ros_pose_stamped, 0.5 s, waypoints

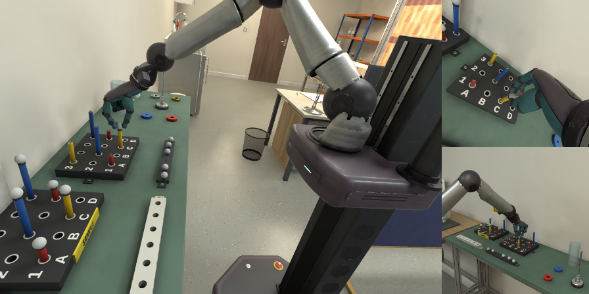R 638 -178 957, 0 0 -100, 100 -1 0, 9, tips 15 34 124, 24 58 125, 7 59 125, -10 43 56, -22 41 51. Base. Camera 455 516 1283, -17 -87 -47, -98 11 15
pose: {position: {x: 0.6384, y: -0.1780, z: 0.9566}, orientation: {x: -0.710, y: -0.704, z: 0.000, w: 0.001}}
gripper: {position: 0.0092}
thumb: {thumb_x: 0.0145, thumb_y: 0.0343, thumb_z: 0.1242}
index: {index_x: 0.0239, index_y: 0.0584, index_z: 0.1252}
middle: {middle_x: 0.0067, middle_y: 0.0585, middle_z: 0.1247}
ring: {ring_x: -0.0101, ring_y: 0.0432, ring_z: 0.0558}
little: {little_x: -0.0219, little_y: 0.0415, little_z: 0.0512}
base: {forward: 0.0000, left: 0.0000, turn_left: 0.000}

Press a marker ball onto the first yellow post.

pose: {position: {x: 0.6353, y: -0.1767, z: 0.9406}, orientation: {x: -0.710, y: -0.704, z: 0.000, w: 0.000}}
gripper: {position: 0.0000}
thumb: {thumb_x: 0.0174, thumb_y: 0.0537, thumb_z: 0.1169}
index: {index_x: 0.0219, index_y: 0.0483, index_z: 0.1221}
middle: {middle_x: 0.0057, middle_y: 0.0503, middle_z: 0.1213}
ring: {ring_x: -0.0104, ring_y: 0.0426, ring_z: 0.0560}
little: {little_x: -0.0215, little_y: 0.0415, little_z: 0.0512}
base: {forward: -0.0001, left: 0.0001, turn_left: 0.000}
